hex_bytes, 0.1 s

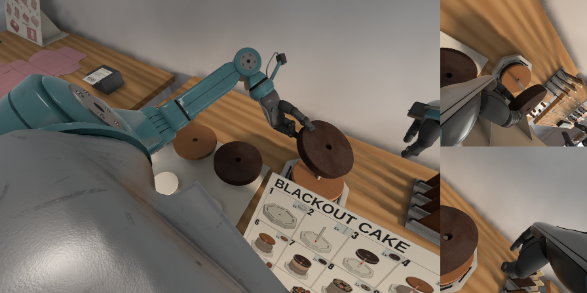R 385 347 275, 1 100 1, 53 -1 85, 17, tips 15 25 125, 15 70 126, 7 43 75. L 215 401 363, 74 -1 -67, 0 -100 1, 8, tips 16 -35 124, 15 -72 125, 7 -45 63. Base. Head 52 52. Camera 1485, 0 79 61, 100 0 0

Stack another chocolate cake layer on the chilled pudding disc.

800800800800800800D2D8008008008008008008008008008507A48437FA7CB800FFF800800800800800800800800800800800800800800
